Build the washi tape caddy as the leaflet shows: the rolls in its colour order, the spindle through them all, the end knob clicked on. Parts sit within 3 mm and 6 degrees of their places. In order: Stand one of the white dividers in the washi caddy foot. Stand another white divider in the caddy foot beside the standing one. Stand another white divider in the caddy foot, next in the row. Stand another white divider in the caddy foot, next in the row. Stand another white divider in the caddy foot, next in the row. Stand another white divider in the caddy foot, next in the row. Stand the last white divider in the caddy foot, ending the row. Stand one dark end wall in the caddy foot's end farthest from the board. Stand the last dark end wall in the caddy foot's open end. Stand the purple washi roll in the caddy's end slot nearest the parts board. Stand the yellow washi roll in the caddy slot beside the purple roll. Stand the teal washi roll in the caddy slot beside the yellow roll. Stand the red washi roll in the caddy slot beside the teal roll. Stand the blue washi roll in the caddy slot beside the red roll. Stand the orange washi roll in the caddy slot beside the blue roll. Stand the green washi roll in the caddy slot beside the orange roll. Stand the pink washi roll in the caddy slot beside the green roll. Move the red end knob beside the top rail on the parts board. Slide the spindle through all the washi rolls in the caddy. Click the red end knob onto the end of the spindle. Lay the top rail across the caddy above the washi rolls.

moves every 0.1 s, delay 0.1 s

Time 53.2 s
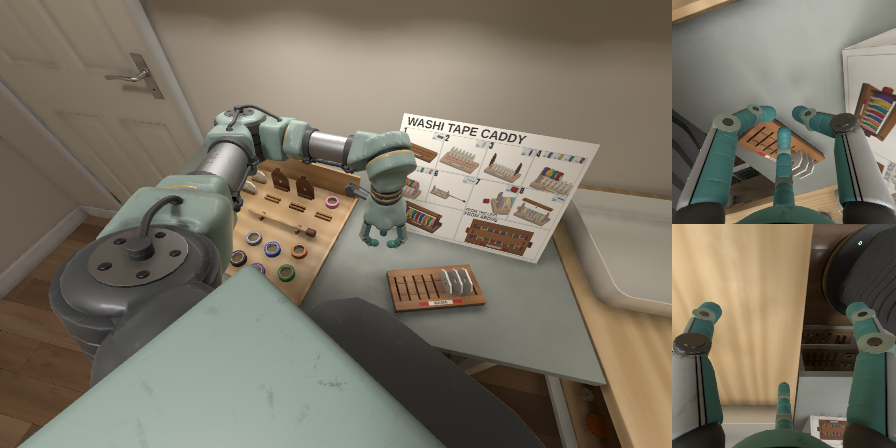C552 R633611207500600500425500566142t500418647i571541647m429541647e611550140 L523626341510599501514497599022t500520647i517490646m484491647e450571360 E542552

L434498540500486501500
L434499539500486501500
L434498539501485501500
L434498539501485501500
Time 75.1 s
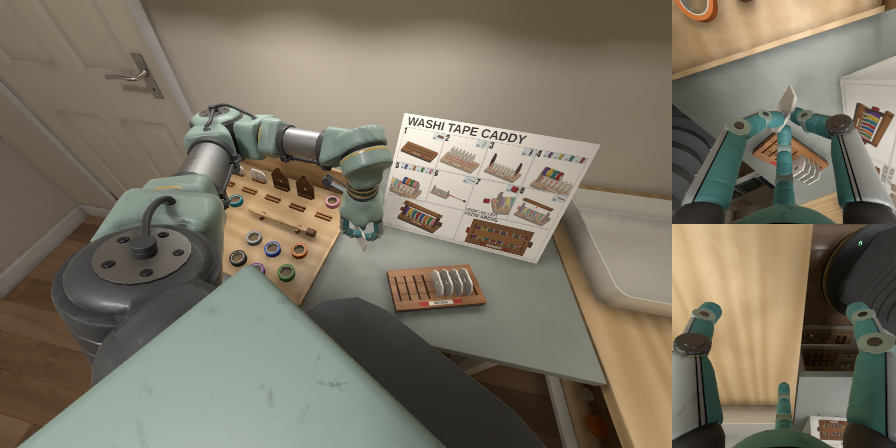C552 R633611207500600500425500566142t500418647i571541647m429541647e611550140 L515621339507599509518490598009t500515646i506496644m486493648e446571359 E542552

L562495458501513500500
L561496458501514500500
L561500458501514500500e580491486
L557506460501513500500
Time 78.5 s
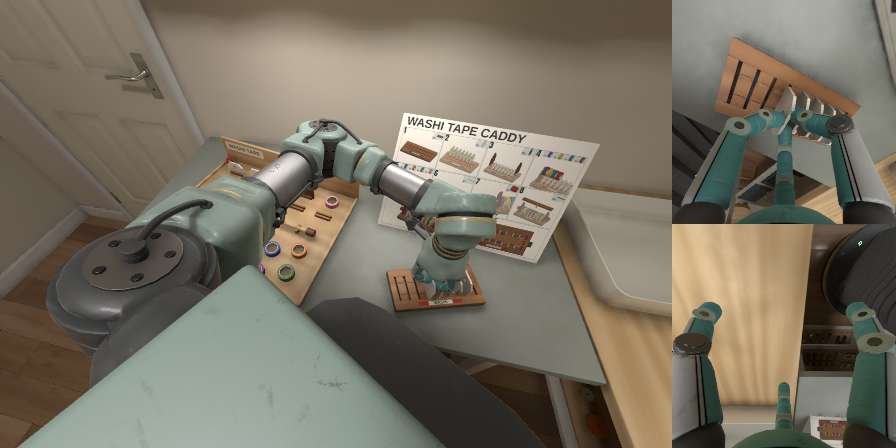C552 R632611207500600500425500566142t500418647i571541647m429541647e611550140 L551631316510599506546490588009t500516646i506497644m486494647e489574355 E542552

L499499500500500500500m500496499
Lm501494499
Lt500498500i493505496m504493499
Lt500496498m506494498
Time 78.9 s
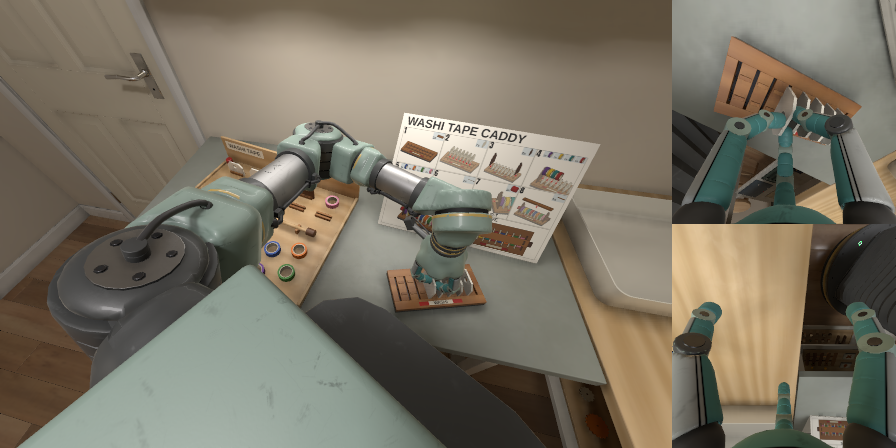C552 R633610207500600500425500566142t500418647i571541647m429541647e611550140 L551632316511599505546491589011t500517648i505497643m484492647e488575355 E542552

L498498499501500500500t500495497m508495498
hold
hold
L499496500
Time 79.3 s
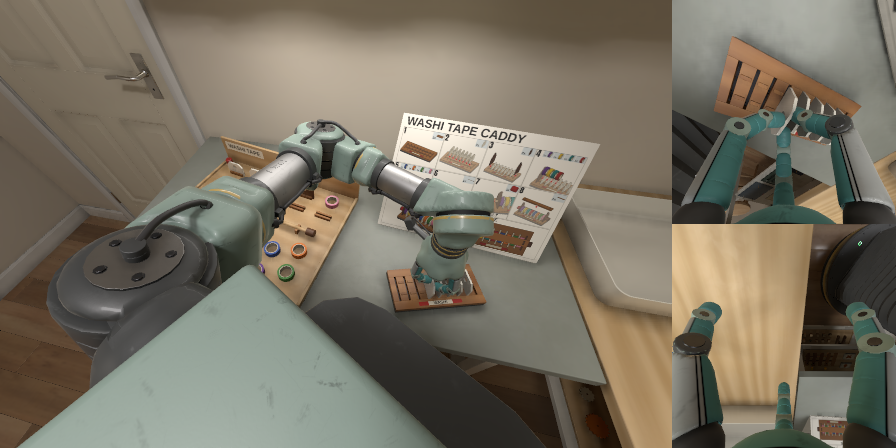C552 R632610207500600500425500566142t500418647i571541647m429541647e611550140 L551631316511599506546490588011t500516647i506496644m485491646e488575355 E542552

L499493500
L499493500
hold
hold
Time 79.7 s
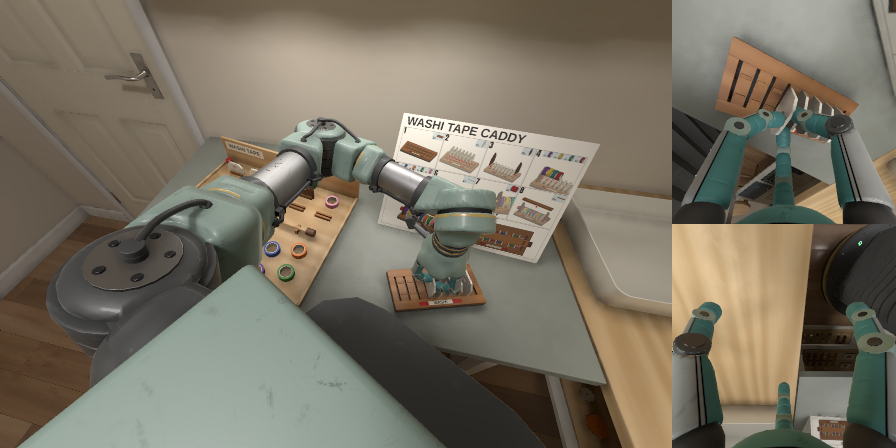C552 R632611207500600500425500566142t500418647i571541647m429541647e611550140 L551630316511599506546490588011t500516647i506496644m485490646e489574355 E542552

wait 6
L499498500502498500500
L499498500503496500500
L499498500503496500500
hold
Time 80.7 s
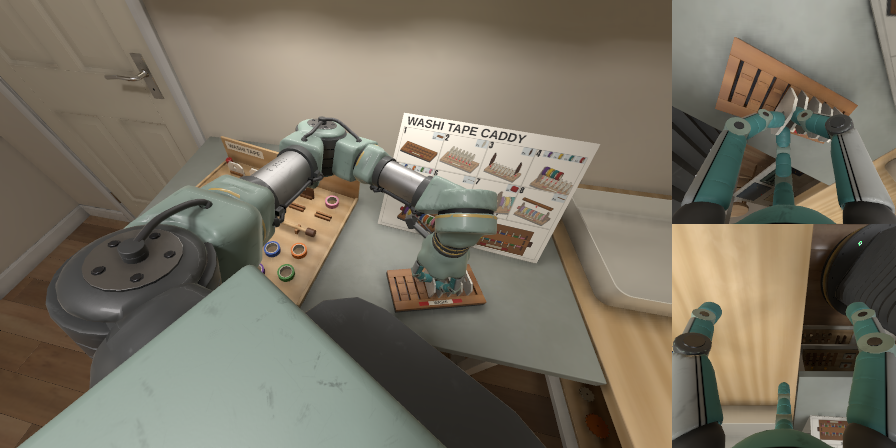C552 R632610207500600500425500566142t500418647i571541647m429541647e611550140 L551630316510599508544489589011t500516647i506496644m485490646e489573355 E542552

hold
hold
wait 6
L498500500
L498501500501499500500
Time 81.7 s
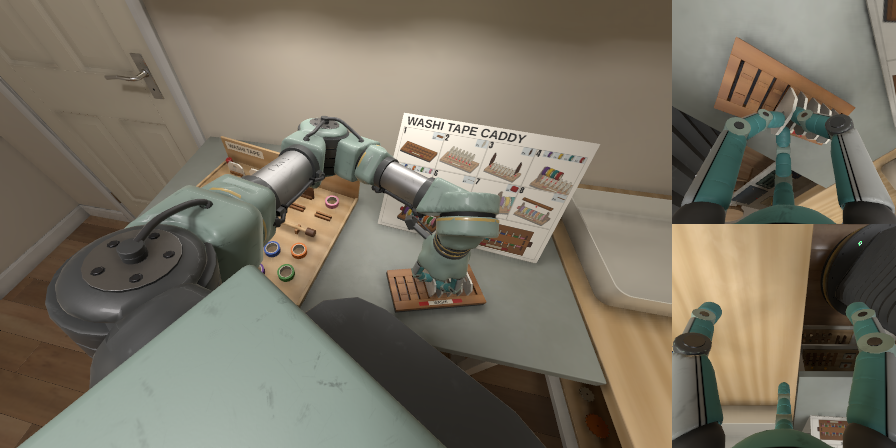C552 R632611207500600500425500566142t500418647i571541647m429541647e611550140 L551630316510599509542487590011t500516647i506496644m485490646e490573355 E542552

L498502500
L499502499
L499502499
L499503500
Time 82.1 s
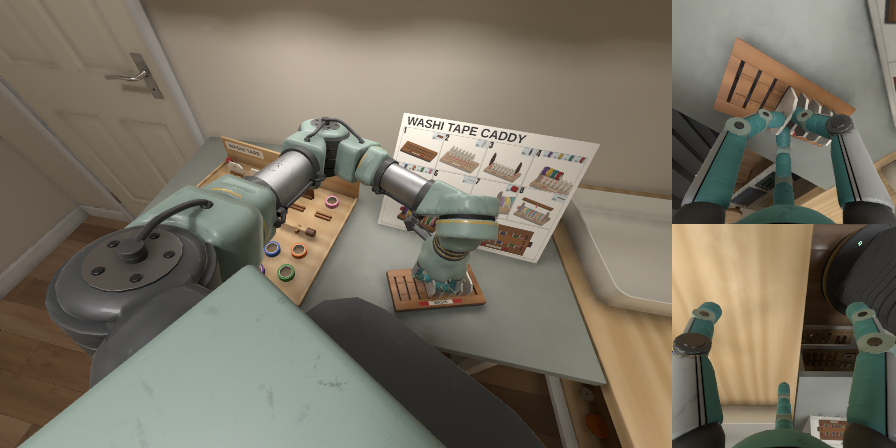C552 R632610207500600500425500566142t500418647i571541647m429541647e611550140 L551631316510599510541487590011t500516647i506496644m485490646e490573355 E542552

L499503500
L498503500
L498502499499500499500
L498501499498500499500
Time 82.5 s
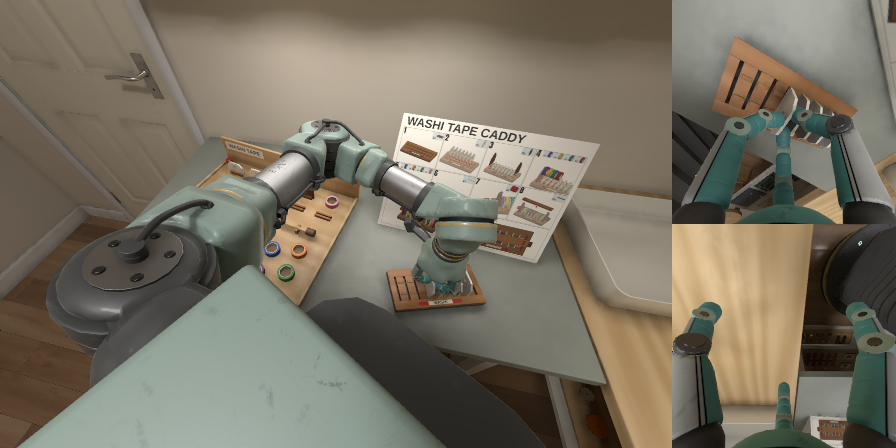C552 R632610207500600500425500566142t500418647i571541647m429541647e611550140 L551632316510599510541486590011t500516647i506496644m485490646e490574354 E542552

L498501500497500499500
L498502501496500498500
L498503502496500498500
L498503502496500498500
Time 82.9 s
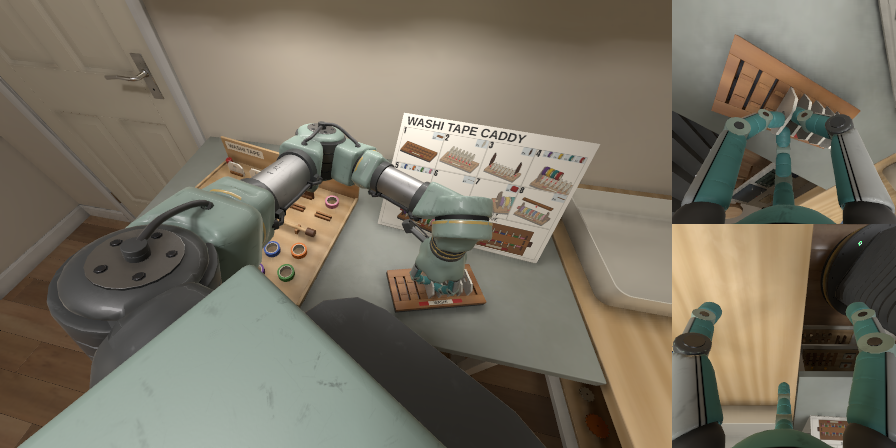C552 R632611207500600500425500566142t500418647i571541647m429541647e611550140 L551633316511599507541489590011t500516647i506496644m485490647e489575355 E542552

L498504502497500498500
L498503501498500498500
hold
hold
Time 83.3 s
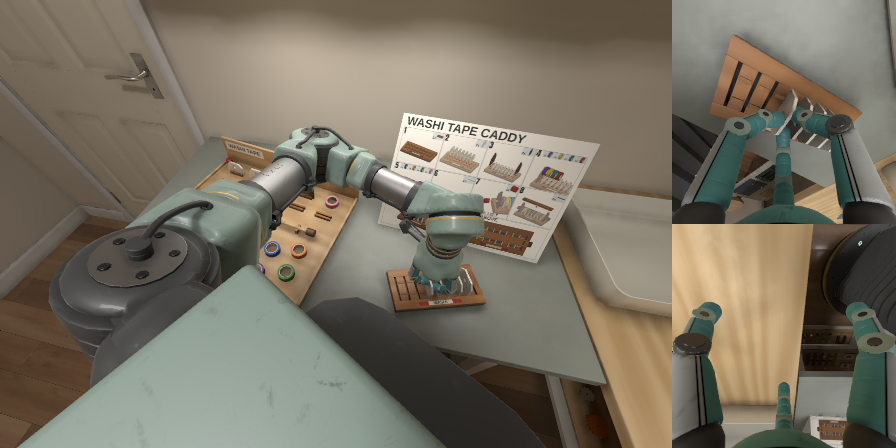C552 R632610207500600500425500566142t500418647i571541647m429541647e611550140 L551634317513599504541491591011t500516647i506496644m485490646e486578355 E542552

hold
Lt500505500i505497500m497500500
Lt500508500m495500500
Lt500507499m494500500
Li505497499m497500500
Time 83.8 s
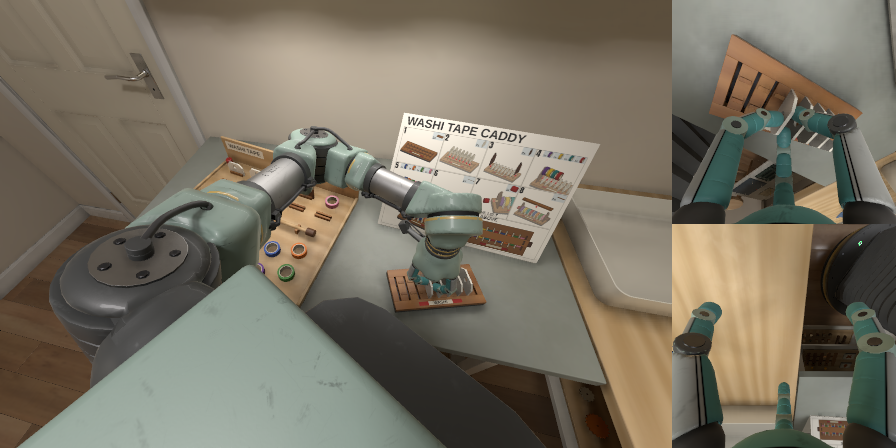C552 R632611207500600500425500566142t500418647i571541647m429541647e611550140 L551634317514599504541491591016t500520647i509495644m484491646e485578355 E542552

Lt500498500i507496501m501500500
Lt500497501i508496503
Lt500496501m503500500
Li503499502
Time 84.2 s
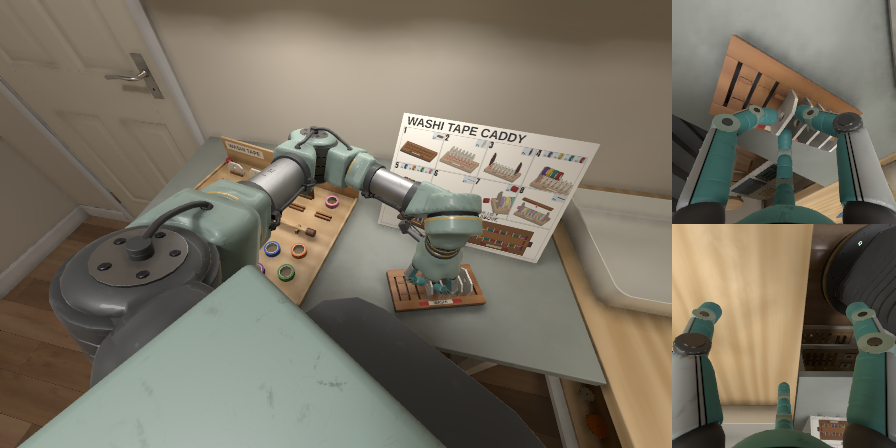C552 R632610207500600500425500566142t500418647i571541647m429541647e611550140 L551634317514599504541491591024t500521646i515491644m482491646e485578355 E542552

hold
hold
hold
hold
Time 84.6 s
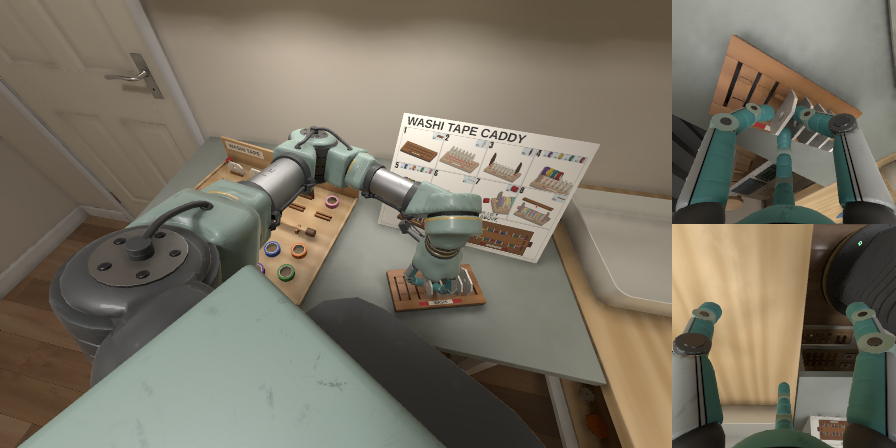C552 R632610207500600500425500566142t500418647i571541647m429541647e611550140 L551634317514599504541491591023t500519647i518490646m483491646e485578355 E542552

L493486502500499500500i498501500
L485475506500497500500
L468472513499494500500
L452479520499491500500
L439487525499488501500
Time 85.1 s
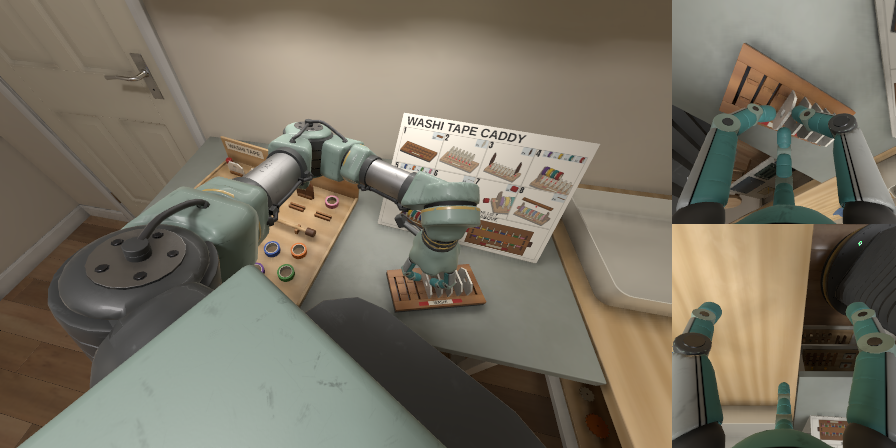C552 R632611207500600500425500566142t500418647i571541647m429541647e611550140 L547629318514599504538491592022t500519647i517491646m484491646e481575357 E542552

L434492527499486501500
L432495527499486501500
L433496527499486501500
L433496528499486501500
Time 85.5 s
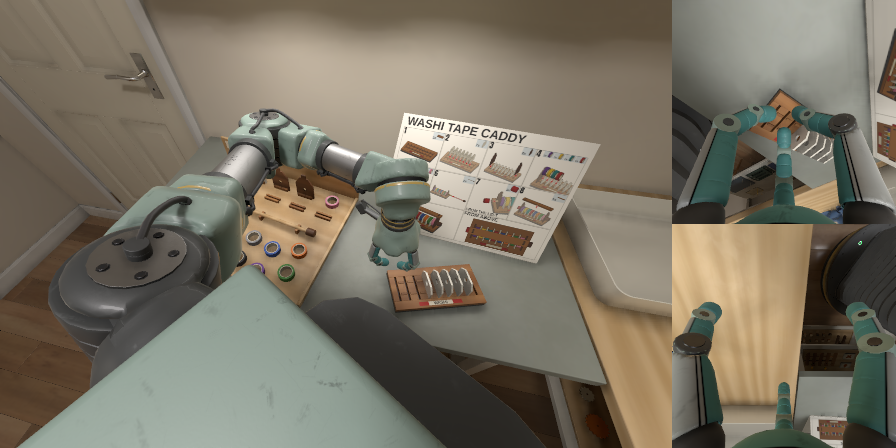C552 R632610207500600500425500566142t500418647i571541647m429541647e611550140 L528626327513599504525492596022t500519647i517491646m484491646e460572360 E542552

L434496530499486501500
L435496533500486501500
L437496535500486501500
L439496539500486501500
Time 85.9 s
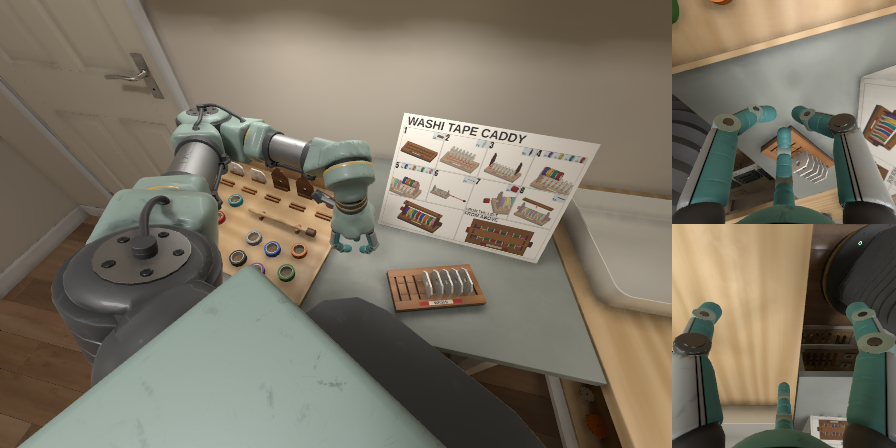C552 R633610207500600500425500566142t500418647i571541647m429541647e611550140 L507625336511599505510494599022t500519647i517491646m484491646e434569357 E542552

L441496541499486501500
L442496544499486501500
L443496544499485501500
L444495545500485500500
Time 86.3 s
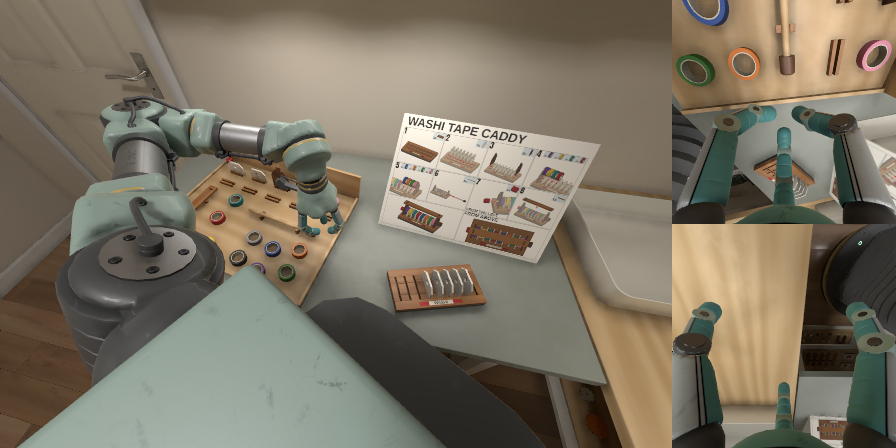C552 R633610207500600500425500566142t500418647i571541647m429541647e612550140 L488624349509599506495495600022t500519647i517491646m484491646e412561348 E542552

L444495546500485500500
L446495548500486500500
L448496550499486501500
L451496553499486501500
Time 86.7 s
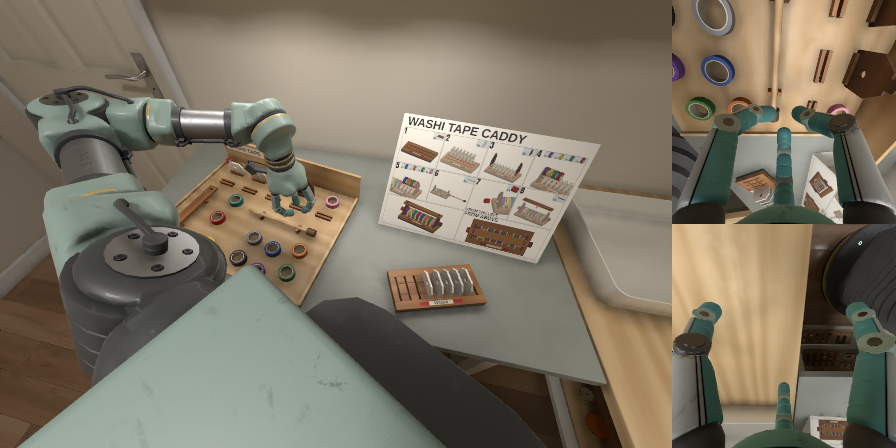C552 R633610207500600500425500566142t500418647i571541647m429541647e612550140 L470623364508599507478495598022t500519647i517491646m484491646e399554339 E542552

L454496555500486501500
L456496557500486501500
L457496557500486501500
L458495558500486501500
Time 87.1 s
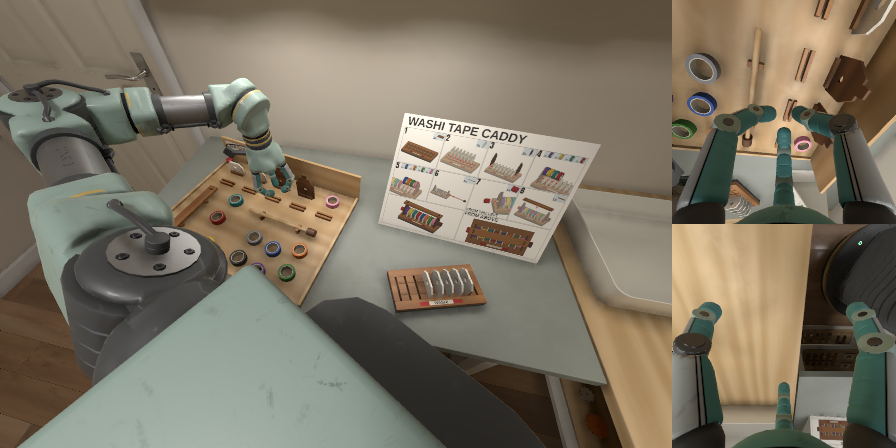C552 R633610207500600500425500566142t500418647i571541647m429541647e612550140 L455622381506600506464496593022t500519647i517491646m484491646e396551336 E542552

L459496558500486501500
L459498558500486501500
L461501556500487501500
L470513543500490501500
